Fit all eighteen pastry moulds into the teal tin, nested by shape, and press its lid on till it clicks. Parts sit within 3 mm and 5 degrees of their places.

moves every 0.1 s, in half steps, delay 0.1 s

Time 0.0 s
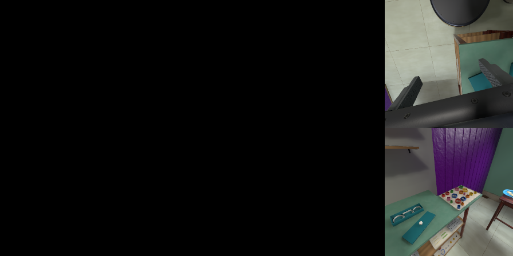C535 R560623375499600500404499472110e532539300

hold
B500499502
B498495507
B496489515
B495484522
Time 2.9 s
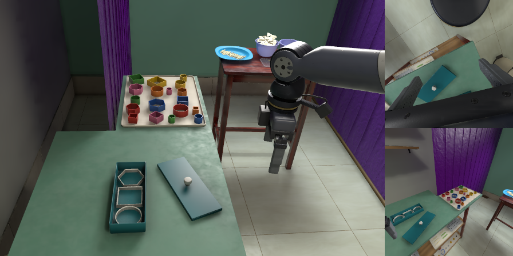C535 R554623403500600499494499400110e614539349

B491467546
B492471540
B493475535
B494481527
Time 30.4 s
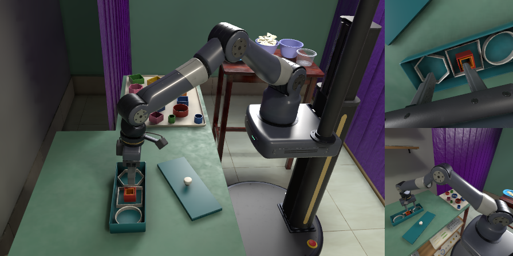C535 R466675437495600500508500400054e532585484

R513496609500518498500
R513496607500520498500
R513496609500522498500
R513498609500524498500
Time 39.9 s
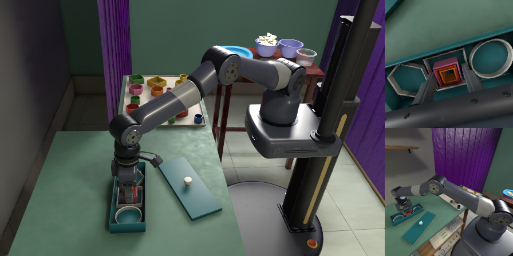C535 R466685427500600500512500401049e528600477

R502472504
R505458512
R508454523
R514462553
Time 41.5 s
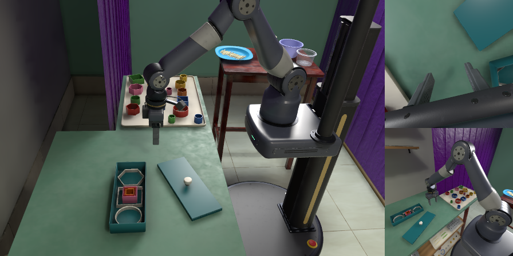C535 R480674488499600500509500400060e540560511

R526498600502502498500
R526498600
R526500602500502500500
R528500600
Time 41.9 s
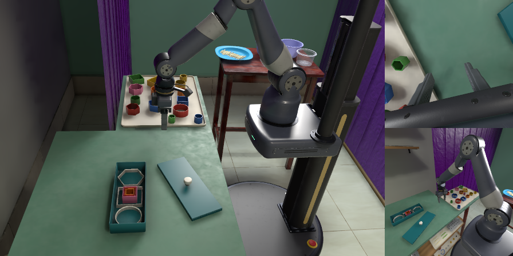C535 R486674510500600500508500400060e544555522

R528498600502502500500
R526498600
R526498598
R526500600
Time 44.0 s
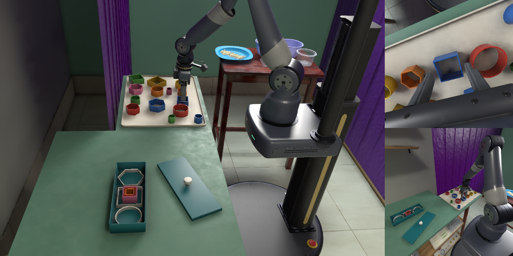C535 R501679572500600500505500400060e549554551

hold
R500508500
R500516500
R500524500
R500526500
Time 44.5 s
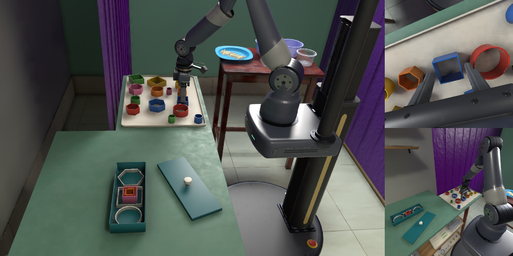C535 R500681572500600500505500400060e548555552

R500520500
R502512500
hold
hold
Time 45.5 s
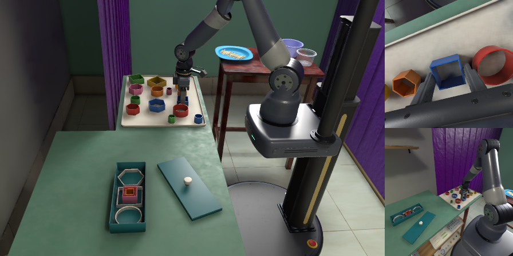C535 R500685572500600500505500400050e545557553

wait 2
R502498500
R502488502
R502472500
R500452494
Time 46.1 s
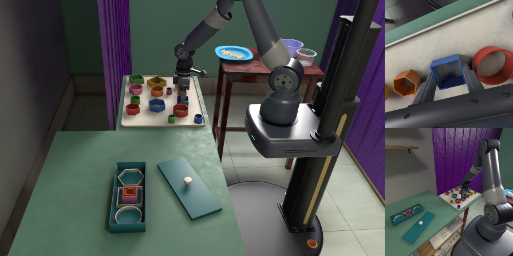C535 R500684572500600500505500400049e545557553

R497440482
R488448455
R480462425
R476476408
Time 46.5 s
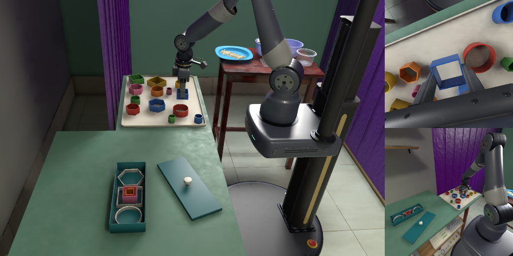C535 R499673567500600500505500400049e552552547

R476488402
R476496400
R474498398498498500500
R476500398
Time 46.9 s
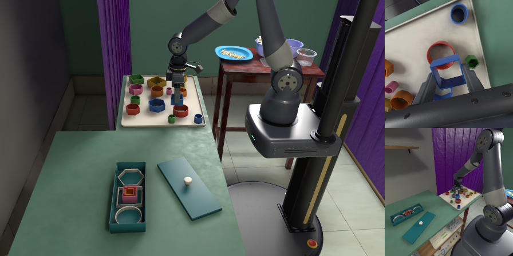C535 R494670545500600501505501400049e552550537

R476500400
R474498400500498500500
R476500402
R476500400498498500500
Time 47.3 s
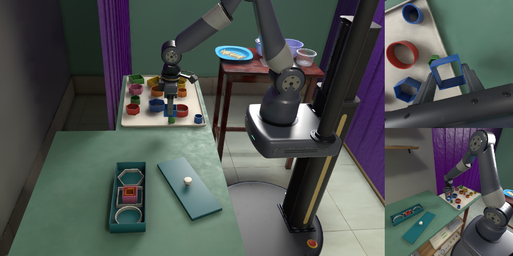C535 R489670525500600500506500400049e548552527

R476500402
R476500400498498500500
R476500402
R476498402
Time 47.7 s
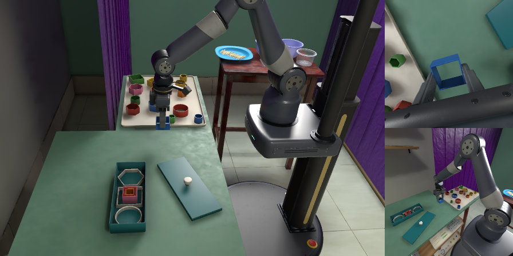C535 R483670500501600500508500400049e544556517

R474498400498498502500
R474500400
R476500402500498500500
R476500402
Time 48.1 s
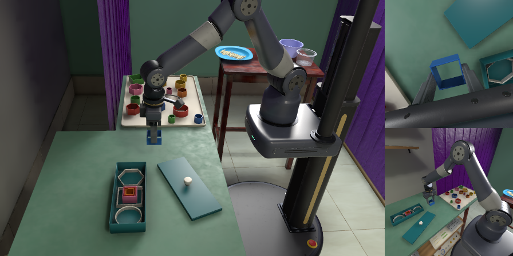C535 R477670477500600500509500400049e540562506

R476500402
R476500402498498500500
R476500402
R476504402
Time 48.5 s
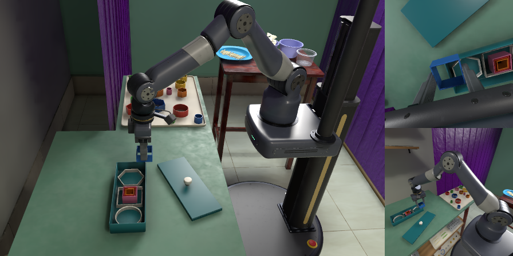C535 R472670455501600501510501400049e535572494

R476510406
R479516417498498502500
R485518433
R490516455
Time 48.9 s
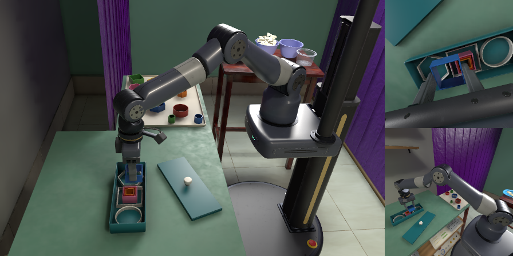C535 R467672434501600500511500401049e531588483

R494512474
hold
hold
R502498502
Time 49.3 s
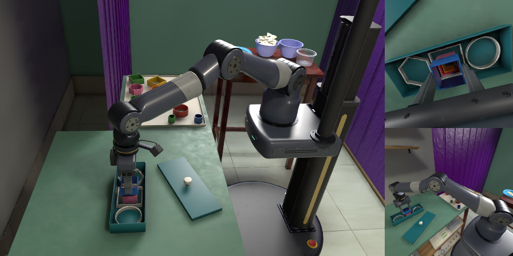C535 R465675427500600500511500401049e529596478

hold
hold
hold
R500496504
hold
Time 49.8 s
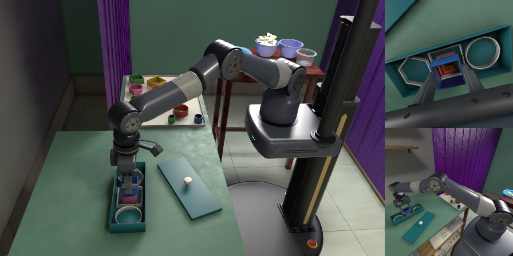C535 R466675427500600500511500401049e529596478

R502496504
hold
hold
hold
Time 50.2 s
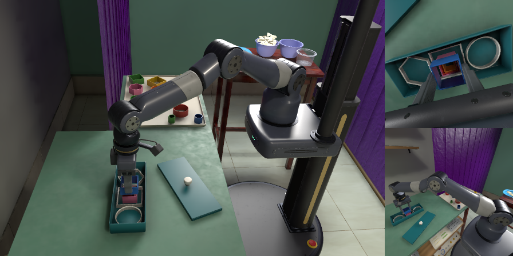C535 R466675427500600500511500401049e529595479

R500500502
R500504502
R500508502
R502510502
R502510502
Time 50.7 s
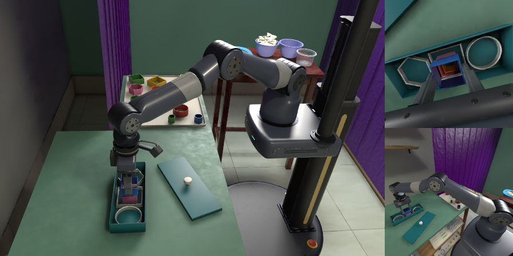C535 R465677427500600500511500401049e529596478

R502510502
R502510502
R502508502
R500508502
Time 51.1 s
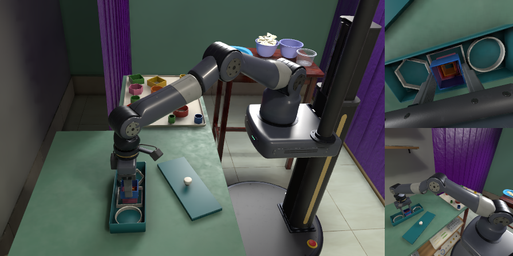C535 R465679427500600500511500401049e529597478

R500508502
R500508502
R502508502
R502510502
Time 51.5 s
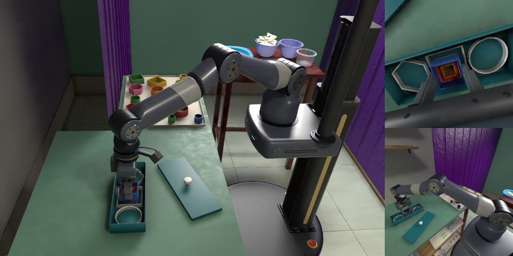C535 R465682427500600500511500401049e528598478

R502510502
R502508502
R502508502
R502506502
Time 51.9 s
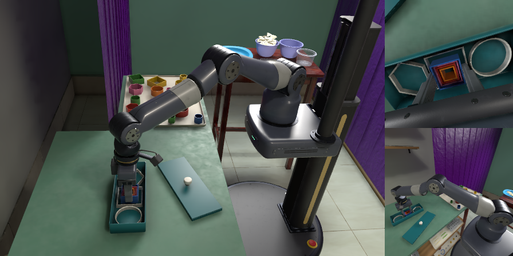C535 R465684427500600500511500401049e528599478

R500502502
hold
hold
R502498502
R502498502500500500510
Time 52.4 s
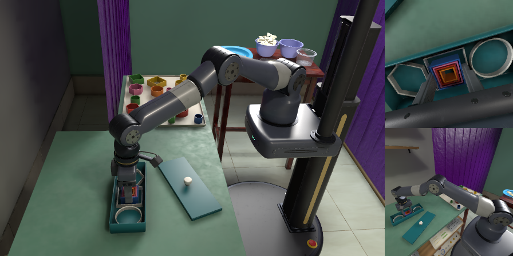C535 R465685427500600500511500401049e528600478

R502498502500500500508
hold
hold
R500490502
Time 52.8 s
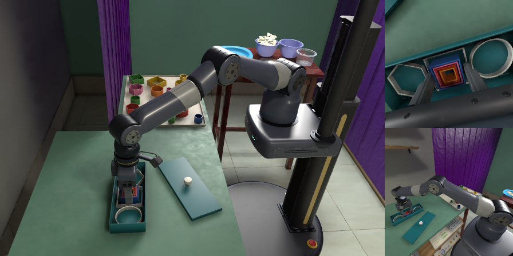C535 R465685427500600500511500401057e528600478

R500478502
R501466508
R501458518
R501460540
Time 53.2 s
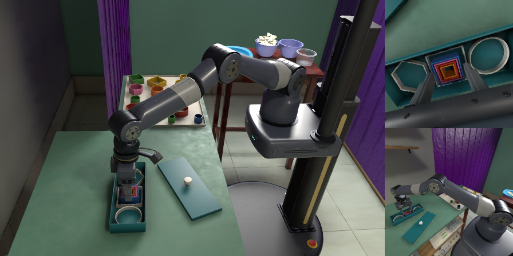C535 R465681427500600500511500401057e528598478

R501472568
R501482592500498500515
R500488604500496502500
R498492604
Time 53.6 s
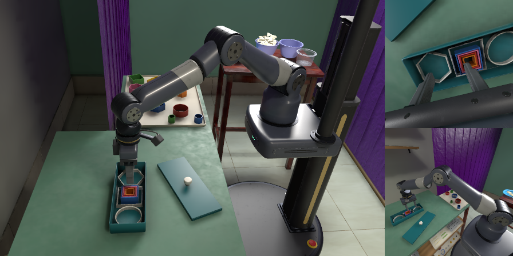C535 R465675441500600500512500401062e530586486

R498494604500496502500
R498496604500496502500
R499496608500496502500
R499498606500494502500
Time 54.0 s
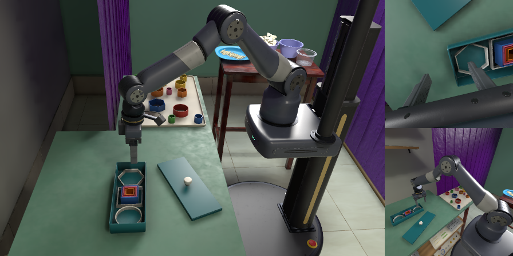C535 R464674464498600499515500401072e531575498

R497498607498494504500
R496498605498494504500
R497496607500492504500
R496496605500492504500
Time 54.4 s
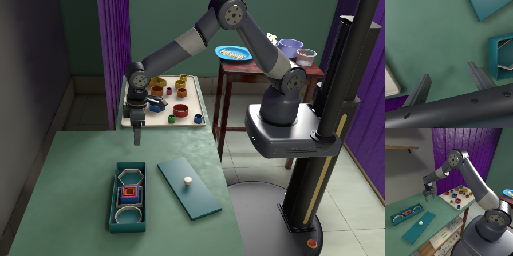C535 R463674487496600498519499402072e531568510

R497498607500492504500
R497498607500492504500
R495498607498494504500
R494498603498494504500
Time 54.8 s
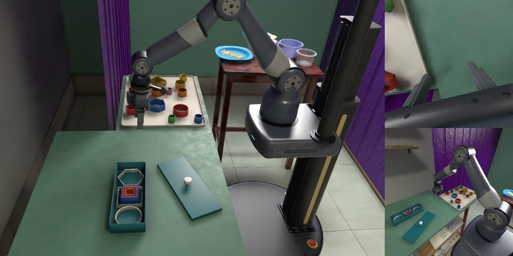C535 R461674510493600497525499403072e532565522

R494498605500492504500
R494498605500492504500
R494500605500492504500
R492500605500492504500
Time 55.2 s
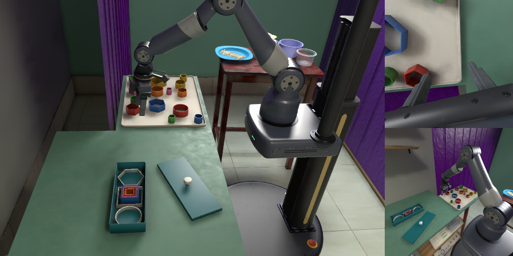C535 R459674533490599495531499405072e532564534

R492498605498492504500
R492498603498492504500
R490500603500492504500
R488500603500494504500
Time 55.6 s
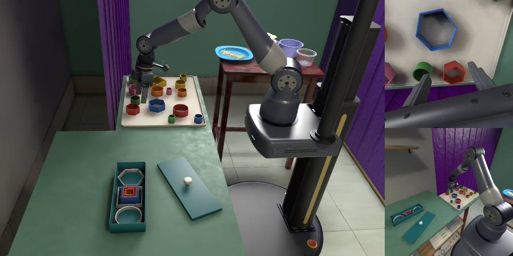C535 R457674556487599493537498407072e531567546

R490498601500494504500
R488498603500494504500
R486500603500494504500
R484500604500494504500
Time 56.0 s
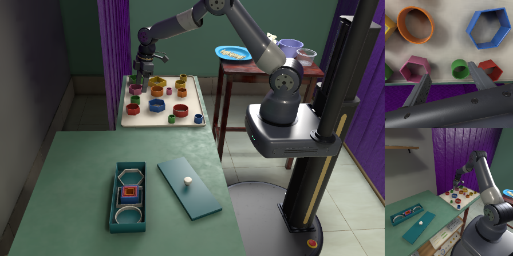C535 R454674579485599492542499409072e530572557

R482498602498496502500
R478498600498496502500
R476500600500496502500
R475506592502496502500
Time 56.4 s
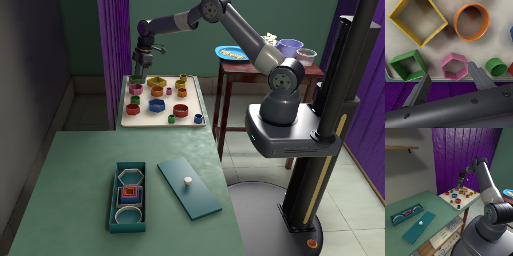C535 R449674602483598490546499411072e527584570

R474512576500498504500
R478516554
R487516533
R493510515
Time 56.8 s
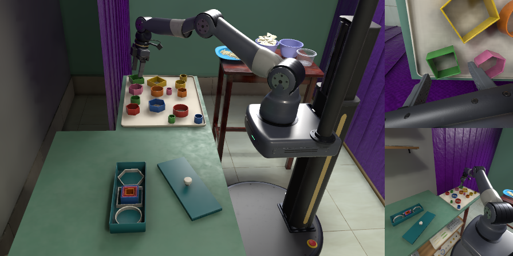C535 R443676619482598489547499412072e523602579

R498504504502498500500
hold
hold
hold
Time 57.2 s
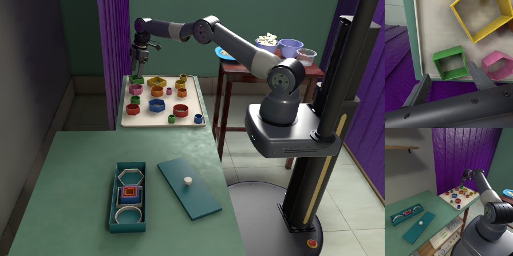C535 R442678621482598490548500412072e522607581

hold
R502498498
R504498496
hold
hold
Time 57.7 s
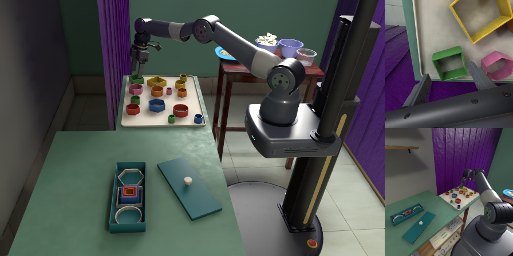C535 R442678621482598490548500412072e522606580

hold
R502504494
R499512490
R499520492
R502524498
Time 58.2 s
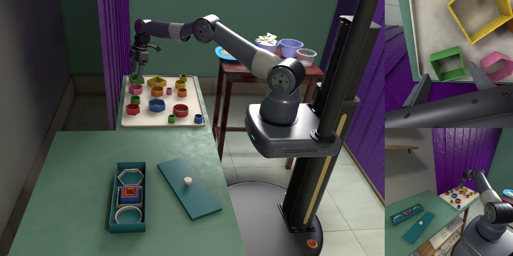C535 R442680619482598490548500412072e522606580

R502520500
R502512498
R502504498
hold
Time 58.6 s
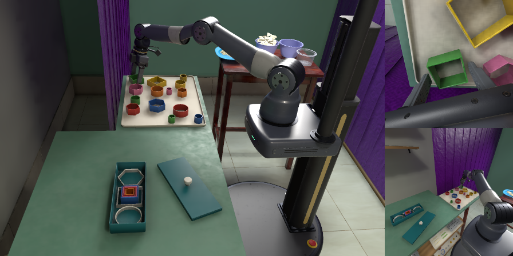C535 R442684619482598490548500412072e521608580

R502498500
R502498500500500502476
hold
hold
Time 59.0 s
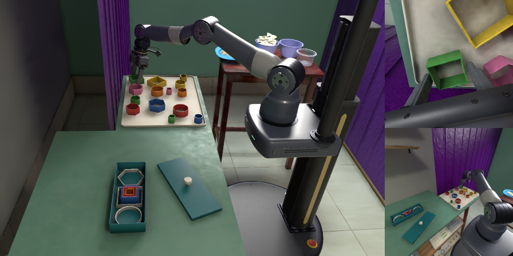C535 R442684619482598490548500412063e522607580

hold
hold
hold
R502492500
R502480500
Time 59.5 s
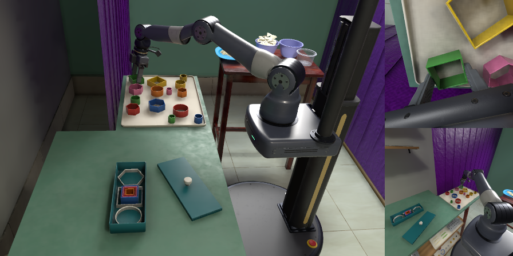C535 R442684619482598490548500412057e522607580

R504458498
R506434496
R510432479
R522450452
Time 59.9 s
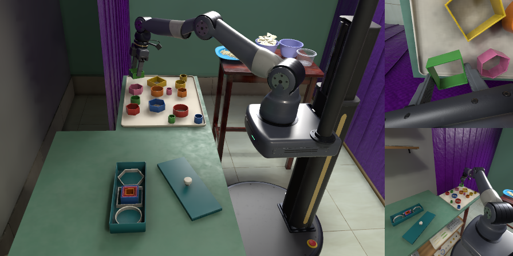C535 R443674618481598490548500412057e523602579

R530470425500502498500
R531484407
R528494399500502500500
R524498396500504500500
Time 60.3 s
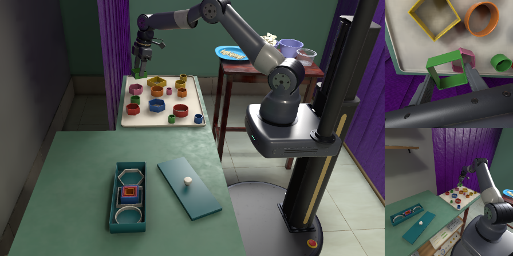C535 R449669601482598491547500412057e527583570

R520498396498504500500
R520498394498504500500
R518498396500506500500
R516498394500506500500
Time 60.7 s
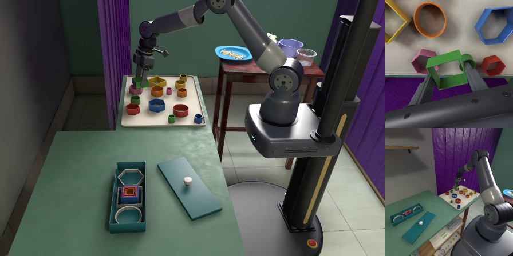C535 R453669578481598491543500410057e532571558

R514498397500506500500
R512498397498506500500
R512498397498506500500
R512498397500508500500
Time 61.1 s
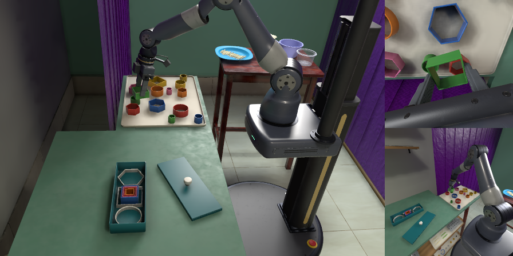C535 R456669555481598492539500408057e534564546

R512498397500508500500
R510496397498506500500
R510498397498508500500
R510498397500508500500
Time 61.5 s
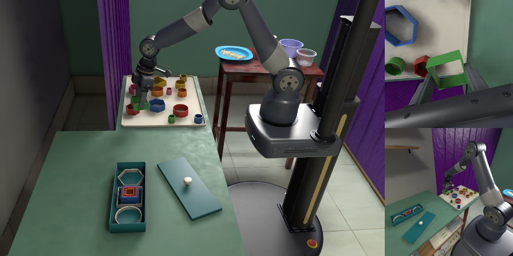C535 R458669532480598493533500406057e536560535

R508498395500508500500
R508498395498508500500
R508500397498508500500
R508498397498508500500
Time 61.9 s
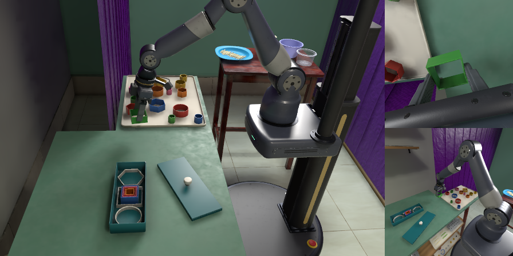C535 R460669509480598495527500404057e538560524

R508498397500506500500
R508498395500506500500
R508498397498508500500
R508500395498508500500
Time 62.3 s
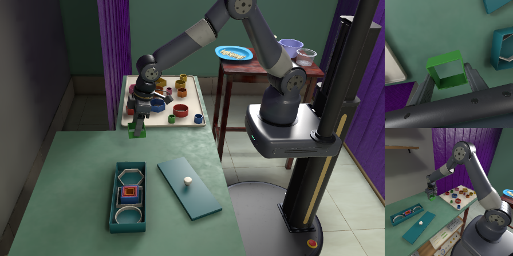C535 R462669485480598496521500402057e538562512

R506500397500506500500
R508500397500506500500
R508500397498506502500
R506504397498506502500
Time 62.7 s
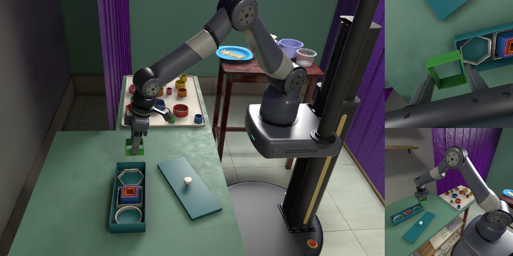C535 R464669462480598497516501401057e538566501

R506508397498504500500
R506510397498504500500
R505512407
R505516417500502500500
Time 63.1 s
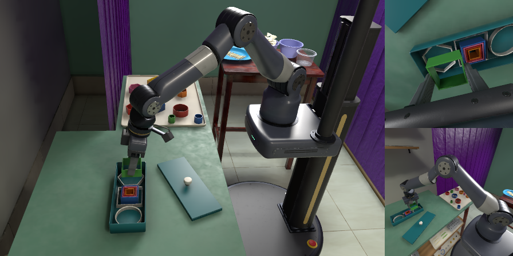C535 R465671439480598497512500401057e537575488

R503514440
R503508460
R502504480498502500500
hold
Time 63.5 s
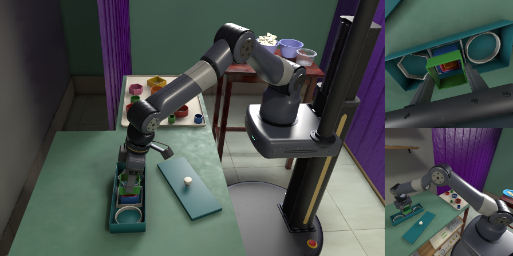C535 R466674427480598498511500401057e536584480

hold
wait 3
R500496504
R500496506
hold
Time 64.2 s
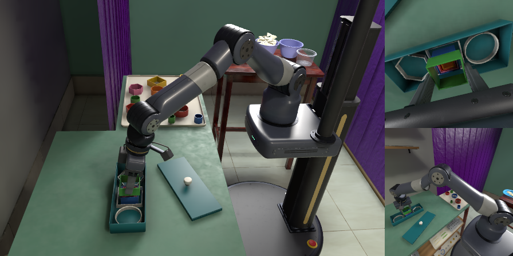C535 R465674427480598498511500401057e536584479

hold
hold
R500500502
R498506502
R498508502
